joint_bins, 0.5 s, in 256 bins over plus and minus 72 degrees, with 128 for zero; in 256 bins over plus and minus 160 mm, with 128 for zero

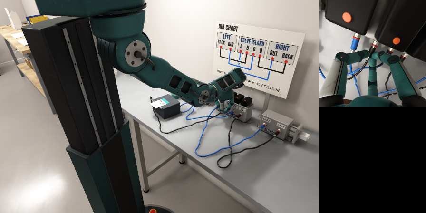R joints -69 42 49 40 -83 88, 212 535 917, 5 12 -99, 91 -41 0, 4, tips 0 -19 150, 5 3 152, -5 3 151. Torso joints 772. Base. Camera 428 -403 1575, -46 70 -55, 86 51 -7

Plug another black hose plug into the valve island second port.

128 128 129 128 128 128 13 128 124 130 132 130 132 125 130 132 128 128 128 128
